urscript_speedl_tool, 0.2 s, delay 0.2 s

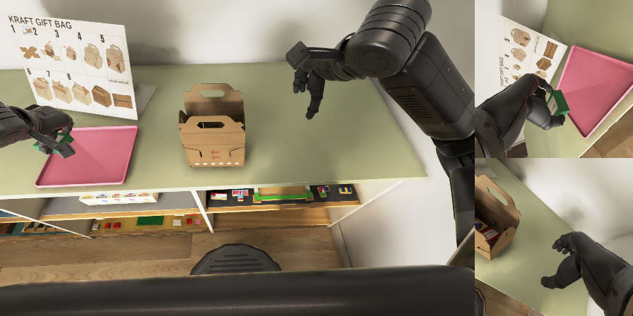R 155 335 363, 0 100 0, -14 0 99, 70, tips 15 4 124, 21 89 125, 4 90 125, -12 90 121, -27 92 108. L -476 443 326, -53 85 0, -19 -11 -98, 33, tips 15 -13 124, 15 -78 125, 6 -43 64, -10 -41 56, -22 -42 51. Base. Head -2 57. Camera 1389, 0 85 52, 100 0 0

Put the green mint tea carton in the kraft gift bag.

speedl(in_tool([0.000, 0.000, 0.000, 0.00, 0.00, 0.00]), a=5) # right
rq_move(69) # right
set_thumb([0.000, 0.000, 0.000]) # right
set_index([0.000, 0.000, 0.000]) # right
set_middle([0.000, 0.000, 0.000]) # right
set_ring([0.000, 0.000, 0.000]) # right
set_little([0.000, 0.000, 0.000]) # right
speedl(in_tool([0.049, -0.048, -0.257, 0.17, 0.14, 0.86]), a=5) # left
rq_move(207) # left
set_thumb([0.000, 0.000, 0.000]) # left
set_index([0.000, 0.000, 0.000]) # left
set_middle([0.000, 0.000, 0.000]) # left
set_ring([0.000, 0.000, 0.000]) # left
set_little([0.000, 0.000, 0.000]) # left
set_base([0.000, 0.000, 0.00])
set_head([0.00, 0.00])
